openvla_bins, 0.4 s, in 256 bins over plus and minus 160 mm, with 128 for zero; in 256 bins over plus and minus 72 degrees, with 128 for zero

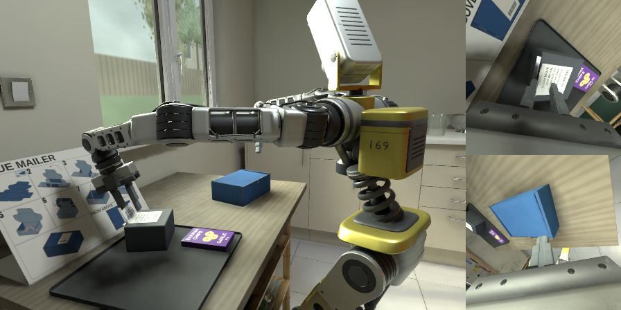R 116 -21 1261, -9 95 -31, 60 30 74, 0. L -286 151 790, 37 91 19, 93 -37 -5, 26. Base. Camera 403, -3 -98 -20

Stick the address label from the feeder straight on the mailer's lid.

128 128 128 128 128 128 0 122 130 129 128 128 128 61 128 128 128
